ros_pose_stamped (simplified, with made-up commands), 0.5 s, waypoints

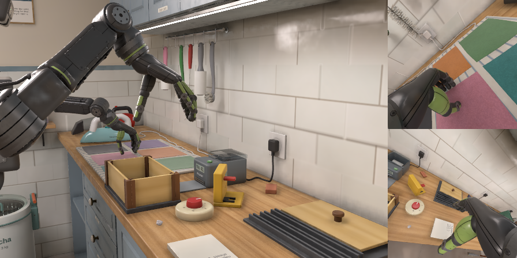R 394 -424 293, -1 0 -100, 97 -26 -1, 96, tips 15 -12 123, 21 106 124, 4 106 125, -13 107 122, -28 104 102. L 527 344 41, 4 1 -100, -100 0 -4, 40, tips 14 -19 124, 21 -74 126, 4 -75 125, -13 -75 122, -27 -77 109. Base. Camera 93 -1204 406, 43 89 -17, 90 -43 -1
right_pose: {position: {x: 0.3944, y: -0.4243, z: 0.2928}, orientation: {x: -0.792, y: -0.610, z: 0.003, w: 0.002}}
right_gripper: {position: 0.0960}
right_thumb: {thumb_x: 0.0149, thumb_y: -0.0120, thumb_z: 0.1231}
right_index: {index_x: 0.0211, index_y: 0.1056, index_z: 0.1242}
right_middle: {middle_x: 0.0039, middle_y: 0.1063, middle_z: 0.1253}
right_ring: {ring_x: -0.0125, ring_y: 0.1067, ring_z: 0.1216}
right_little: {little_x: -0.0282, little_y: 0.1044, little_z: 0.1022}
left_pose: {position: {x: 0.5268, y: 0.3438, z: 0.0412}, orientation: {x: -0.709, y: 0.705, z: -0.009, w: 0.016}}
left_gripper: {position: 0.0399}
left_thumb: {thumb_x: 0.0145, thumb_y: -0.0193, thumb_z: 0.1244}
left_index: {index_x: 0.0214, index_y: -0.0738, index_z: 0.1257}
left_middle: {middle_x: 0.0039, middle_y: -0.0746, middle_z: 0.1253}
left_ring: {ring_x: -0.0128, ring_y: -0.0750, ring_z: 0.1216}
left_little: {little_x: -0.0275, little_y: -0.0771, little_z: 0.1091}
base: {forward: 0.0000, left: 0.0000, turn_left: 0.000}

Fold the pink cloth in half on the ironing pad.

right_pose: {position: {x: 0.3945, y: -0.4244, z: 0.2927}, orientation: {x: -0.792, y: -0.610, z: 0.002, w: 0.002}}
left_pose: {position: {x: 0.5272, y: 0.3428, z: 0.0265}, orientation: {x: -0.709, y: 0.705, z: -0.010, w: 0.017}}
left_gripper: {position: 0.0402}
left_thumb: {thumb_x: 0.0146, thumb_y: -0.0190, thumb_z: 0.1244}
left_index: {index_x: 0.0213, index_y: -0.0738, index_z: 0.1257}
left_middle: {middle_x: 0.0038, middle_y: -0.0747, middle_z: 0.1252}
left_ring: {ring_x: -0.0128, ring_y: -0.0744, ring_z: 0.1216}
left_little: {little_x: -0.0275, little_y: -0.0764, little_z: 0.1091}
